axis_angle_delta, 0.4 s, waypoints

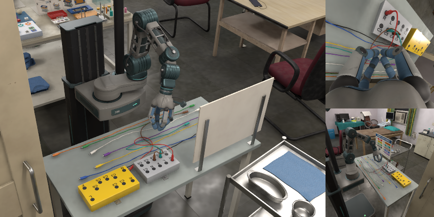R 460 26 141, 19 -36 -91, -41 -87 25, 11, tips 0 -14 158, 16 0 158, 0 16 158, -16 0 158. Base. Camera 1520 -892 1289, -60 53 -60, 63 77 5

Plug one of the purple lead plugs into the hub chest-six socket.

position: -5.2 0.5 -4.7; rotation: -0.40 0.01 -0.92 23.8; gripper: 0.0; thumb: 0.0 0.8 0.0; index: -0.9 0.0 0.0; middle: 0.0 -0.8 0.0; ring: 0.9 0.0 0.0
base: 0.0 0.0 0.0
